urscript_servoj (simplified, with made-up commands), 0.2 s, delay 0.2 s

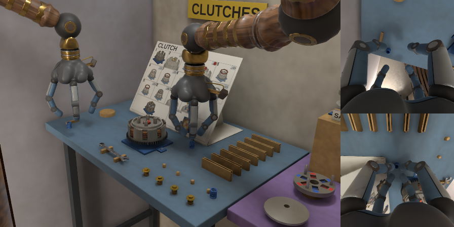R joints 9 60 -89 66 62 -79 -59, 702 74 881, -1 -1 -100, -50 87 0, 28, tips 0 -24 179, 24 0 179, 0 24 178, -24 0 179. L joints 68 79 -120 93 75 -62 171, 608 477 893, 0 0 -100, 75 -66 -1, 83, tips 0 52 179, 52 0 179, 0 -51 179, -52 0 179. Torso joints 515. Base. Camera -146 -354 1307, 80 48 -36, 52 -86 1
right: servoj([0.1502, 1.0410, -1.5608, 1.1582, 1.0740, -1.3779, -1.0379])
right: rq_move(219)
right: set_thumb([0.000, -0.024, 0.179])
right: set_index([0.024, 0.000, 0.179])
right: set_middle([0.000, 0.024, 0.178])
right: set_ring([-0.024, 0.000, 0.179])
left: servoj([1.1826, 1.3721, -2.0866, 1.6222, 1.3105, -1.0806, 2.9823])
left: rq_move(146)
left: set_thumb([0.000, 0.052, 0.179])
left: set_index([0.052, 0.000, 0.179])
left: set_middle([0.000, -0.051, 0.179])
left: set_ring([-0.052, 0.000, 0.179])
set_torso([0.515])
set_base([0.000, 0.000, 0.0000])

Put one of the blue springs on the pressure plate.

left: servoj([1.3037, 1.1295, -1.8525, 1.6022, 1.1009, -1.3280, 3.0226])
left: rq_move(147)
left: set_thumb([0.000, 0.051, 0.179])
left: set_index([0.052, 0.000, 0.178])
left: set_middle([0.000, -0.052, 0.179])
set_base([0.000, 0.000, 0.0001])
